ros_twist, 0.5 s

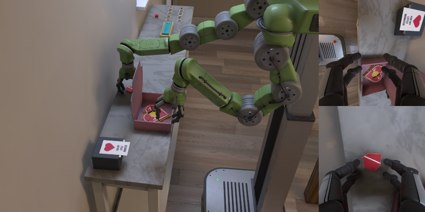R 665 -178 15, 0 0 -100, -100 -1 0, 54, tips 18 -35 147, 18 35 147, -18 35 146, -18 -35 147. L 442 174 163, 29 0 -96, 96 0 29, 51, tips 18 33 146, 18 -33 146, -18 -33 147, -18 33 147. Base. Camera 353 1304 1154, 8 -77 -64, -99 -10 0

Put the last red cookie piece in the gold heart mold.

right_twist: {linear: {x: -0.001, y: 0.000, z: 0.000}, angular: {x: 0.00, y: 0.00, z: 0.00}}
right_gripper: {position: 0.040}
right_thumb: {thumb_x: 0.000, thumb_y: 0.015, thumb_z: 0.000}
right_index: {index_x: 0.000, index_y: -0.013, index_z: 0.000}
right_middle: {middle_x: 0.000, middle_y: -0.015, middle_z: 0.000}
right_ring: {ring_x: 0.000, ring_y: 0.015, ring_z: 0.000}
left_twist: {linear: {x: 0.000, y: 0.000, z: 0.000}, angular: {x: 0.00, y: 0.00, z: 0.00}}
left_gripper: {position: 0.051}
left_thumb: {thumb_x: 0.000, thumb_y: 0.000, thumb_z: 0.000}
left_index: {index_x: 0.000, index_y: 0.000, index_z: 0.000}
left_middle: {middle_x: 0.000, middle_y: 0.000, middle_z: 0.000}
left_ring: {ring_x: 0.000, ring_y: 0.000, ring_z: 0.000}
cmd_vel: {linear: {x: 0.000, y: 0.000}, angular: {z: 0.000}}
